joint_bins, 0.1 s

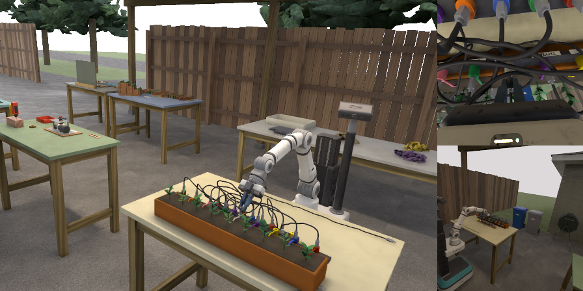R joints 0 25 81 2 33 -3, 774 3 134, 66 2 -75, -3 100 0, 12. Torso joints 307. Base. Camera 1868 740 816, -74 -61 -29, -65 76 6

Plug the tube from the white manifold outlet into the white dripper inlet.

128 130 126 128 131 128 0 128 128 128 128
